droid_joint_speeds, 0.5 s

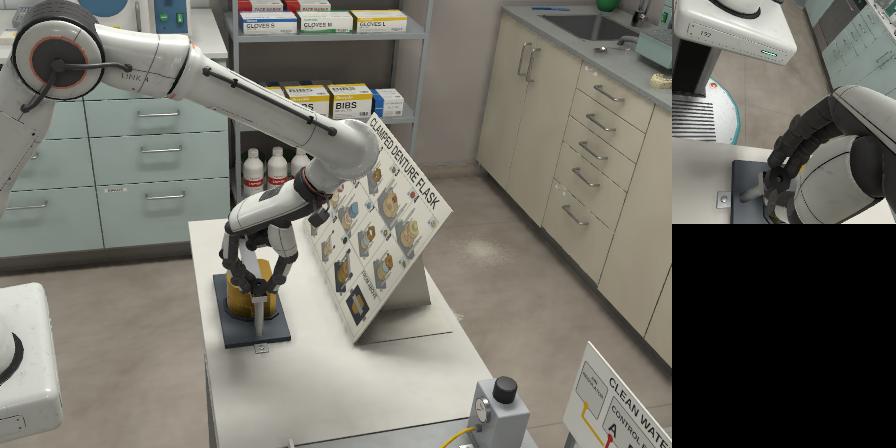R joints 8 29 90 -21 115 167, 522 -11 127, 0 1 -100, -80 60 0, 21, tips 21 45 176, 34 88 178, 9 88 178, -15 61 79, -31 60 72. Torso joints 522. Base. Camera 225 -909 824, 37 77 -52, 91 -40 6

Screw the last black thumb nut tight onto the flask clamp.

[-0.04, 0.03, -0.04, -0.11, 0.07, -0.13, 0.80, -0.006, -0.027, 0.006, 0.004, 0.022, 0.005, 0.000, 0.016, 0.005, 0.000, 0.000, 0.000, 0.000, 0.000, 0.000, 0.000, 0.000, 0.000, 0.000]
